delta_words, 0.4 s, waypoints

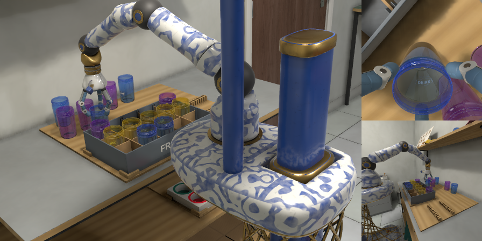R -345 691 1568, 0 100 0, -86 0 52, 62, tips 0 -38 147, 34 20 147, -34 20 147. Base. Camera 803, -2 43 90, 100 5 0

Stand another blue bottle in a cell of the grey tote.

R up 8 close 16t500507498i490494497m511494497 B500500500
